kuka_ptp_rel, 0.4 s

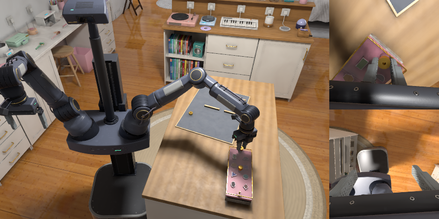R joints -12 11 14 67 -22 111 20, 397 -203 1284, 0 0 -100, 0 -100 0, 110. L joints -82 -41 -117 64 -51 79 159, 255 710 963, 0 0 -100, -39 92 0, 23. Torso joints 531. Base. Camera 1144 317 1983, -76 1 -65, 2 100 -1

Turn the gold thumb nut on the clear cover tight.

L: PTP_REL {A1 1.67, A2 -2.55, A3 5.76, A4 -0.04, A5 -4.78, A6 2.29, A7 -37.95}
L: GRIP(0.3)
